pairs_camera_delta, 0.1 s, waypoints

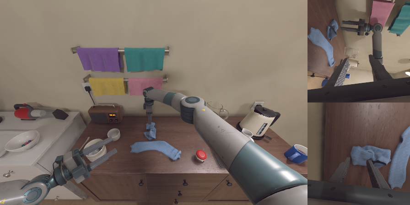R -32 146 850, 0 82 57, 1 57 -82, 55. L -201 208 495, 75 -33 57, -12 -92 -38, 64. Base. Head 0 35. Camera 800, 0 -82 -58

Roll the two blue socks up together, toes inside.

R: position x=-10 y=+26 z=+36 rotation rx=+0.8 ry=+0.3 rz=-0.1 | L: position x=+0 y=+0 z=+0 rotation rx=-0.1 ry=+0.0 rz=+0.2 | base forward=+1 left=-1 turn_left=+0.0 | head pan=-0.1 tilt=+0.0
